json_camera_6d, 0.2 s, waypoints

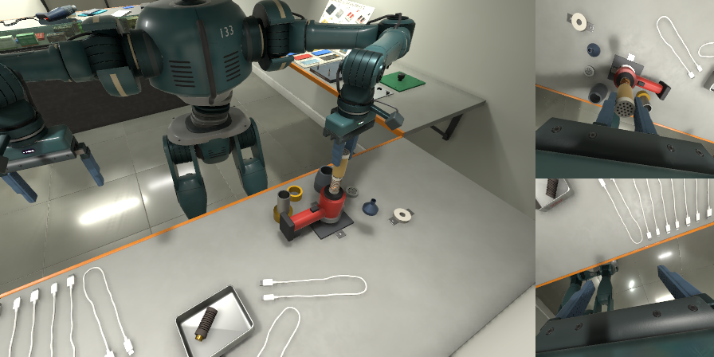R -402 17 528, 1 72 69, -93 26 -26, 110. L 176 -50 629, 2 72 70, -80 42 -42, 29. Base. Camera 642, -1 -72 -69
{"right": {"position": [-0.402, 0.017, 0.528], "rotation": [0.365, 0.642, -0.674, -0.931, 0.260, -0.257], "gripper": 0.110}, "left": {"position": [0.176, -0.050, 0.629], "rotation": [0.595, 0.553, -0.583, -0.804, 0.424, -0.418], "gripper": 0.029}, "base": [0.000, 0.000, 0.000]}

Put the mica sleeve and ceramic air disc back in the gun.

{"right": {"position": [-0.402, 0.017, 0.528], "rotation": [0.365, 0.642, -0.674, -0.931, 0.260, -0.257], "gripper": 0.110}, "left": {"position": [0.175, -0.047, 0.633], "rotation": [0.595, 0.554, -0.583, -0.804, 0.424, -0.418], "gripper": 0.025}, "base": [0.000, 0.000, 0.000]}
